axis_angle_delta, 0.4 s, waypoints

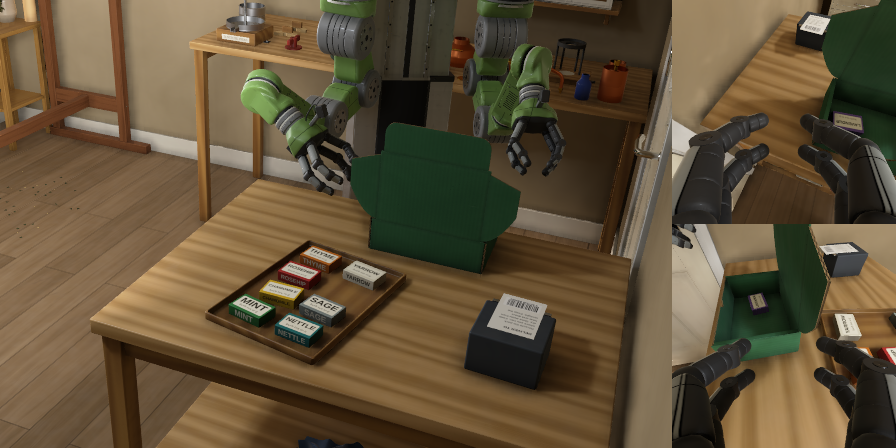R 506 -263 127, 53 64 -56, 77 -64 0, 66, tips 18 -41 146, 18 41 146, -18 41 146, -18 -40 146. L 540 140 162, 75 -13 -65, -17 -98 0, 31, tips 18 23 147, 18 -24 147, -18 -24 147, -18 24 147. Base. Camera 1992 -540 808, -87 16 -46, 15 99 5

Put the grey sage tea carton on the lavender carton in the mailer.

right position: 12.2 -7.7 -0.4; rotation: 0.38 -0.45 -0.81 2.7; gripper: 6.6; thumb: 0.0 0.0 0.0; index: 0.0 0.0 0.0; middle: 0.0 0.0 0.0; ring: 0.0 0.0 0.0
left position: 0.0 -0.1 0.0; rotation: 0.83 -0.03 0.55 0.1; gripper: 3.1; thumb: 0.0 0.0 0.0; index: 0.0 -0.1 0.0; middle: 0.0 -0.1 0.0; ring: 0.0 0.1 0.0
base: 0.0 0.0 0.0
